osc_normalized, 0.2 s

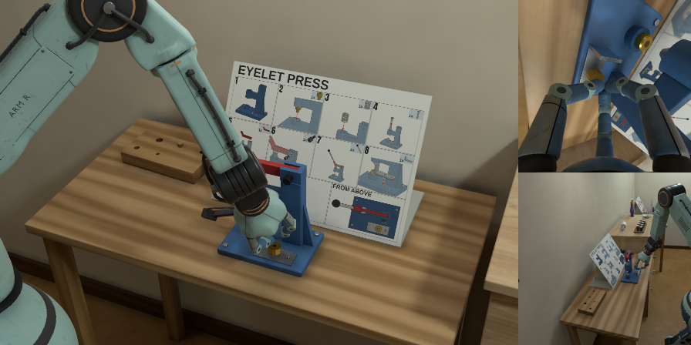R 320 -383 850, 47 -7 -88, 84 -28 47, 3, tips 0 -10 144, 8 5 144, -8 5 144. Base. Camera -668 -692 1748, 77 26 -59, 29 -96 -4

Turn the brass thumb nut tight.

[-0.005, -0.003, -0.031, 0.000, 0.000, -0.007, 0.83, 0.000, -0.022, 0.010, 0.026, 0.014, 0.016, -0.024, 0.012, 0.016, 0.000, 0.000, 0.000]
